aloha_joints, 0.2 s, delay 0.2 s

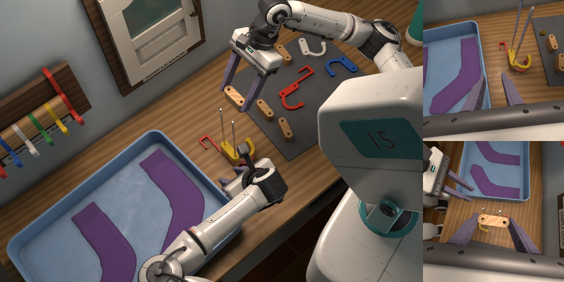R joints 76 43 -49 94 -86 96 -26, 513 -158 300, 13 45 -88, 97 -26 0, 73. L joints 85 18 -97 122 -134 85 92, 438 -18 155, 56 -16 -82, -27 -96 0, 39. Torso joints 398. Base. Camera 98 384 1331, 33 -34 -88, -81 -59 -8
[1.481, 0.312, -1.692, 2.123, -2.341, 1.490, 1.601, 0.30, 1.322, 0.757, -0.863, 1.646, -1.499, 1.673, -0.452, 0.57, 0.398, 0.000, 0.000, 0.000]

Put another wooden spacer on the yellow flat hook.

[1.481, 0.310, -1.692, 2.123, -2.341, 1.491, 1.601, 0.30, 1.326, 0.684, -0.897, 1.659, -1.543, 1.641, -0.374, 0.49, 0.398, 0.000, 0.000, 0.000]
